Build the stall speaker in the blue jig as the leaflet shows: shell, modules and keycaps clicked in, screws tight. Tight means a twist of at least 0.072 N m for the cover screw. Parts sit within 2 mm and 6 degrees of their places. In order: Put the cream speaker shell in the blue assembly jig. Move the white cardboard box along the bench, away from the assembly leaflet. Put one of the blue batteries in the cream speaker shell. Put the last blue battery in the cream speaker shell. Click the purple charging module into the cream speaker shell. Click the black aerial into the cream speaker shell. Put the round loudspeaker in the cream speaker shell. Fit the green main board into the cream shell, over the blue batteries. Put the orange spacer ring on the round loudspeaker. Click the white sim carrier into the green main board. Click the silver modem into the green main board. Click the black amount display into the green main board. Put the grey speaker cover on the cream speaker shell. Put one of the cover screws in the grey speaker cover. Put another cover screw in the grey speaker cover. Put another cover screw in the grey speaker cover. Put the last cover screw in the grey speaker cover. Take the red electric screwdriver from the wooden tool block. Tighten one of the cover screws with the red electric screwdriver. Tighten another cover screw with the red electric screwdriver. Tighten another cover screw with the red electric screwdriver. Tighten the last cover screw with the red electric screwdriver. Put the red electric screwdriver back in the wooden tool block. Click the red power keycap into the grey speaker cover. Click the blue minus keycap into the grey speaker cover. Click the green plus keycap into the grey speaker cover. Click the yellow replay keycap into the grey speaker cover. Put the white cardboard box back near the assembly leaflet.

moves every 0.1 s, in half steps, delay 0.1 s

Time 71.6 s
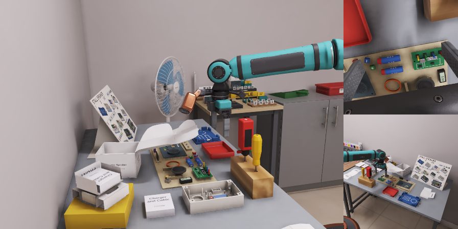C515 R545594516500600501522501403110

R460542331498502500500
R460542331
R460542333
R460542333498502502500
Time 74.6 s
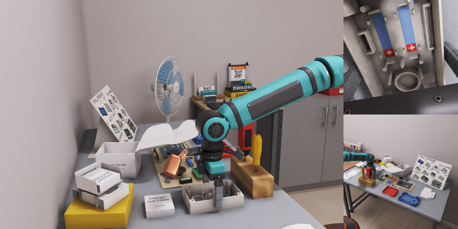C515 R532625461500600500520500402110

R502498500500500500460
R502498500500500500490
R502498500500500500490
R502498500500500500490
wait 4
R500472500
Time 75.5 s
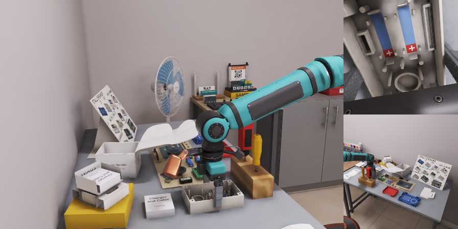C515 R532625461500600500520500402104

R500444500
R502400500
R504366500
R502340500
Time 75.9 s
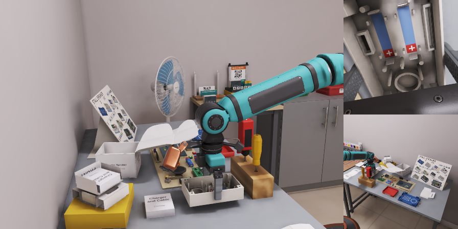C515 R532616461500600500520500402104

R502328500
R502322502
R502324510500502500500
R505348544500512500500
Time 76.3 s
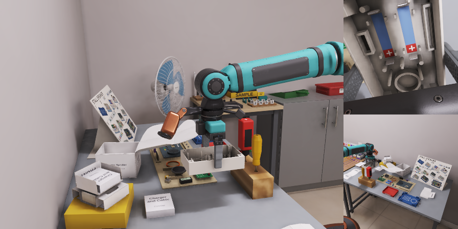C515 R532587461500600500520500402104

R508380586500524500500
R509428628500538500500
R511468656500546500500
R512498670500550500500
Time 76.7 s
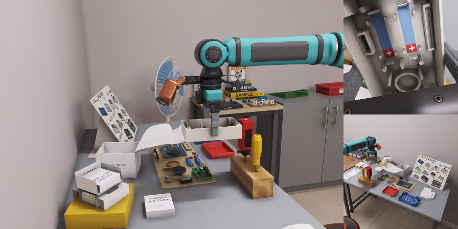C515 R533572478500600499503499400104

R512510676502552500500
R514514678502552500500
R514514678502552500500
R514514678502552500500
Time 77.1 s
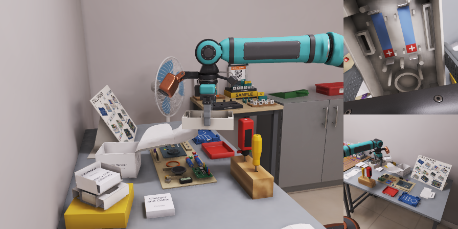C515 R534574505500600499475499403104

R514514678502552500500
R514514680502552498500
R514516680502552498500
R514516680502552498500
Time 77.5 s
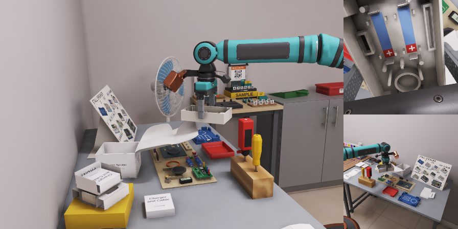C515 R535576533500600499449499414104

R514516678502552500500
R514514678504552500500
R514514678504552500500
R512514678502552500500
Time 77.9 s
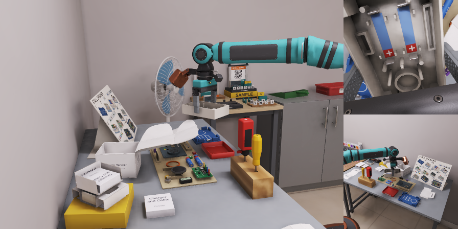C515 R537579561500600499427499432104

R512514678502552500500
R512516678502552500500
R514516678502552500500
R514522676502550500500
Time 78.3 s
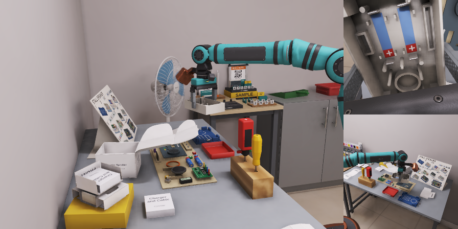C515 R538581585500600499412499452104

R514536668502548498500
R511574636502538498500
R508614596502528500500
R505642552502516500500
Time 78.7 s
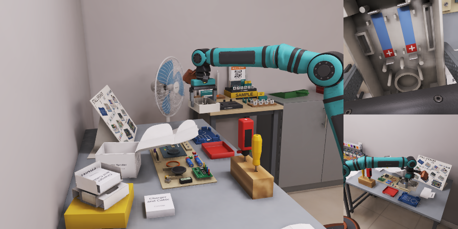C515 R540588610500600499403500475104

R504648522
R504630506
R502600500
R502560500
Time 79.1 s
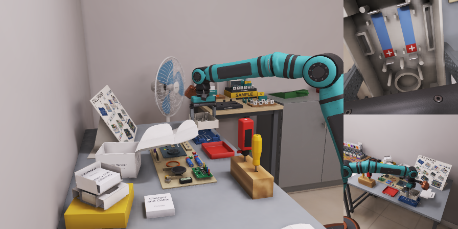C515 R540610615500600500402500480104

hold
hold
R502500498
hold
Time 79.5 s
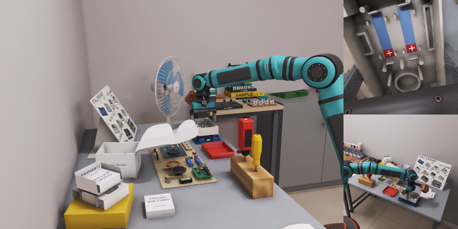C515 R540616615500600500402500480104

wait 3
R504494498
hold
hold
R502506498
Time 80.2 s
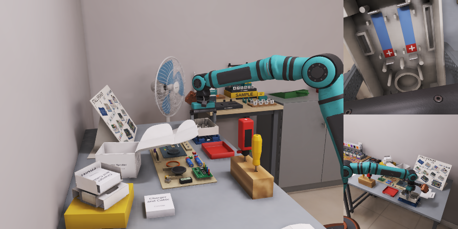C515 R540616615500600500402500480104

R500516498
R500522498
R500520498
R502512498
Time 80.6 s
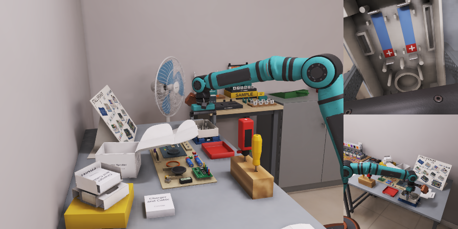C515 R540619615500600500402500480104

hold
hold
hold
hold
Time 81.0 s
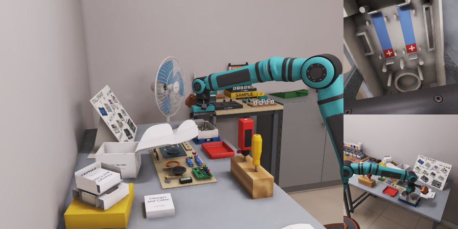C515 R540620615500600500402500480104

R504496498500500500500
R504498498
R504508498
R504518498
R504522498
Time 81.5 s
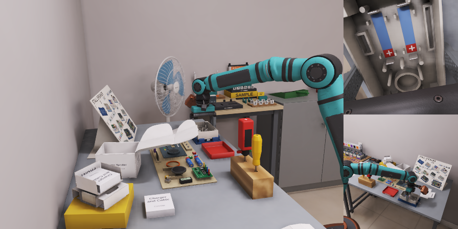C515 R540621615500600500402500480104

R504520498
R504514498
R504518498
R504522498
R504526498
R504532498
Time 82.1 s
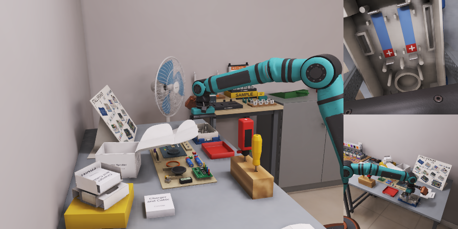C515 R540623615500600500402500480104

hold
R504520498
R504508498
R504498498
R506490498
hold
R506488498
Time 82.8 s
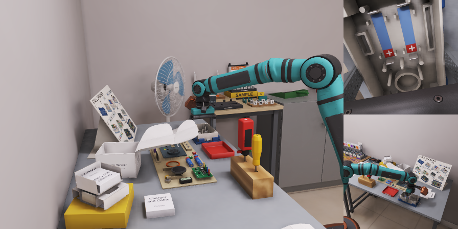C515 R539623615500600500402500480104

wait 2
R504490496500500500510
hold
R504492498
hold
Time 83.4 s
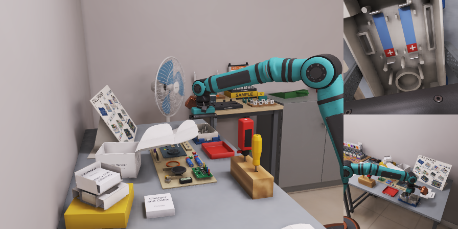C515 R540622615500600500402500480110

hold
hold
hold
R502472498
R502442498
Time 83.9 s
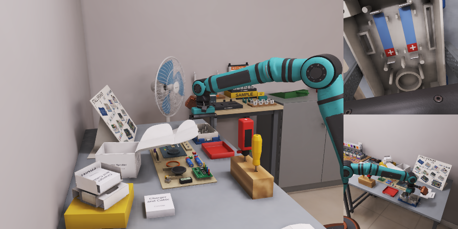C515 R540622615500600500402500480110

R502400498
R496372494500498500500
R477364475500488500500
R449374449500476500500
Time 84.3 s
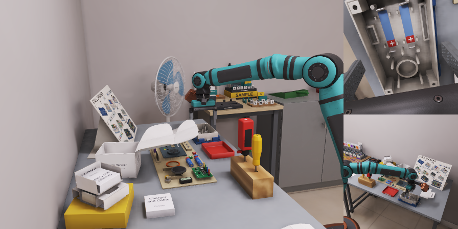C515 R540610614500600500402500480110

R420406420500462500500
R396440398500450500493
R382466385498444500500
R377476379498440500489
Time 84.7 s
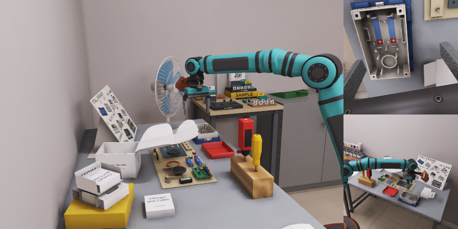C515 R529594605500600500407500464103

R377480377498440500500
R377482377500440502489
R375482377500440502500
R375482377500440502489
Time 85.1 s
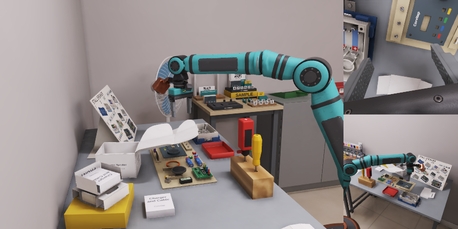C515 R507591584501600500426501433081

R375482377498440500500
R375482377498440500489
R375482377498442502500
R375484377498442502489
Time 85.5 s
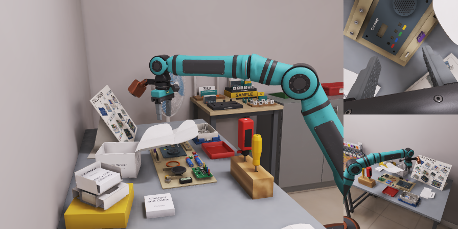C515 R487588564501600500452501412059

R377484377498442502500
R379492381500442500489
R396524396500448500500
R418558416500460500483
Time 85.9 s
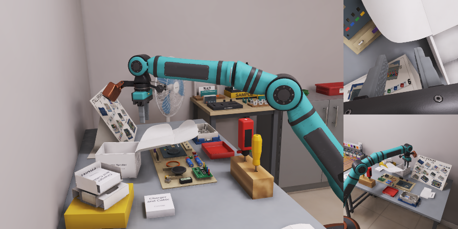C515 R470586548500600500478500402037

R449576447498474500500
R475572471
R492548490
hold
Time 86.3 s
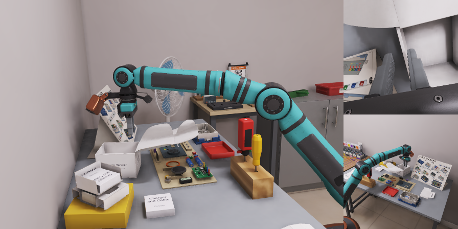C515 R459598537501600500497500400020

R502508498500500502500
R502500498
hold
hold
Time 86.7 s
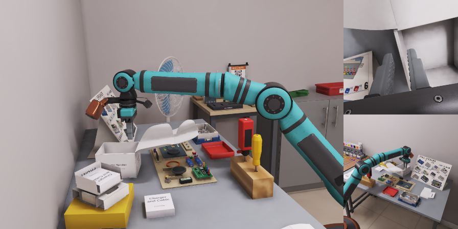C515 R459600537500600500497500400020

R502510498
R502526498500498500500
R502540498
R502546498
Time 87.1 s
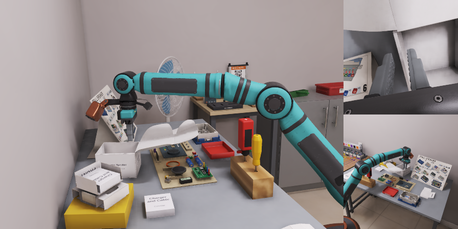C515 R459603537500600500497500400020

R504546498
R502540500
R504526500
R502512500
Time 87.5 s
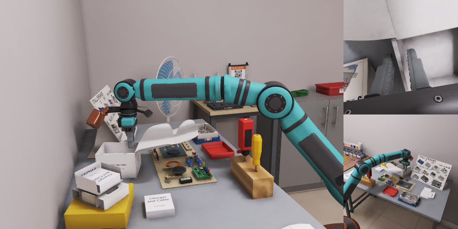C515 R459610537500600500498500400020

hold
R502498498500500500497
hold
R502498498500500500497
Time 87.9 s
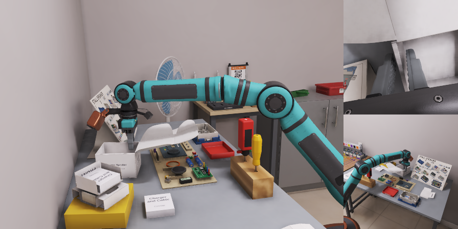C515 R459611537500600500498500400017

hold
R504496498500500502497
hold
R502496500500500500497
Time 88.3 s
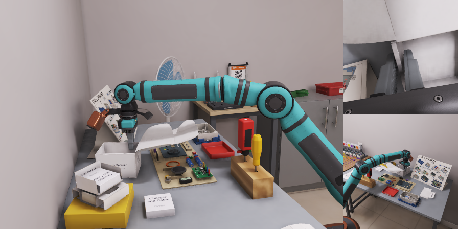C515 R459611537500600500498500400011

R502496500
R500498500500500500497
hold
hold
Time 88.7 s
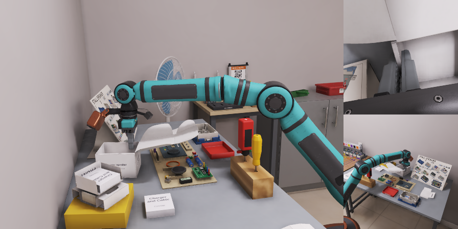C515 R458611537500600500498500400005

hold
R506474494
R510450488500502500507
R527432467500506500500
R545430443500514500500
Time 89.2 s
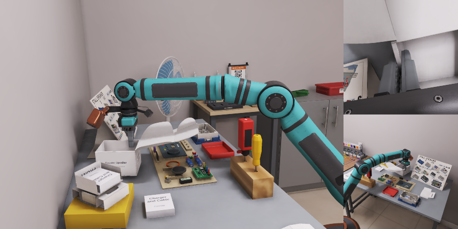C515 R459607536500600500497500400005

R564444417500518500500
R576458404500522500500
R580470396500524500500
R582476394500524500500
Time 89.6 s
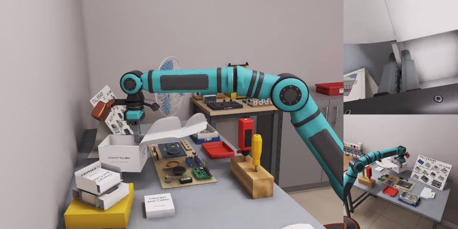C515 R469599524500600500487500401005

R584478394500524500500
R586480394500524500500
R588478396498522500500
R588480398498520500500
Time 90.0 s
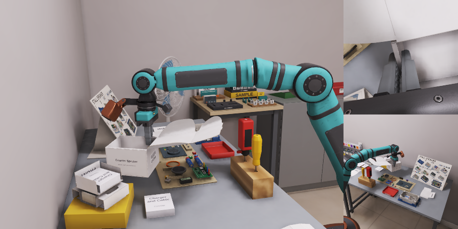C515 R483596506500600500473500404005

R592478400498518500500
R594480402500516500500
R598478406500514500500
R600480408500512500500
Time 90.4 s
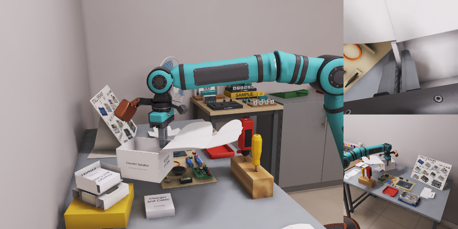C515 R498594490500600500464500407005

R604480412498510500500
R606480414498508500500
R608478418
R610478420
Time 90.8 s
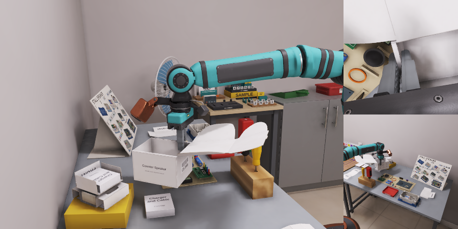C515 R514591477500600500459500409005

R612480422500502500500
R612480422
R612482424
R612486426
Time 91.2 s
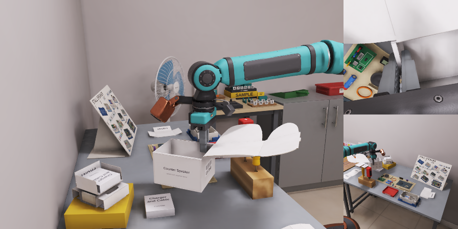C515 R529588466500600500458500409005

R605510432
R591538440
R565574457
R539598475
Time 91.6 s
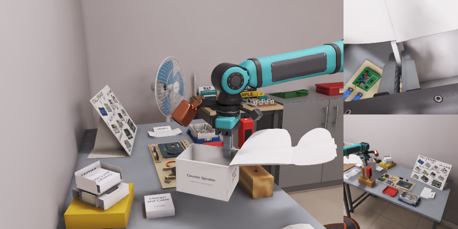C515 R546593455500600500458500409005

R518598490
R508584496
R504564500
R502548500
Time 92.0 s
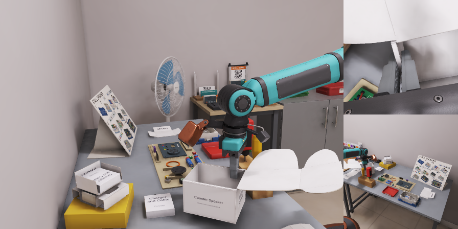C515 R548607454500600500458500409005

R502530500
hold
hold
hold
